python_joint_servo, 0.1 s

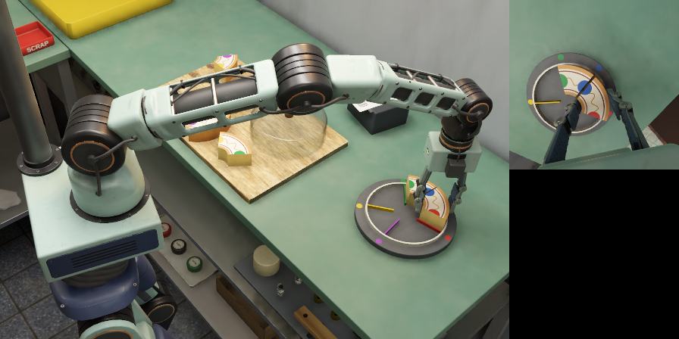R joints 21 67 19 49 -20 66 -71, 689 -153 61, 1 -1 -100, 92 -40 1, 57. Torso joints 427. Base. Camera -21 -823 1054, 27 65 -71, 93 -37 1
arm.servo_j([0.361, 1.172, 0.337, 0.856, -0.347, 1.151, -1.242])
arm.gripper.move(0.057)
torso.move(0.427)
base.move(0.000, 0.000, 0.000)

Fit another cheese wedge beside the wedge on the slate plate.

arm.servo_j([0.361, 1.176, 0.336, 0.857, -0.348, 1.145, -1.241])
arm.gripper.move(0.052)
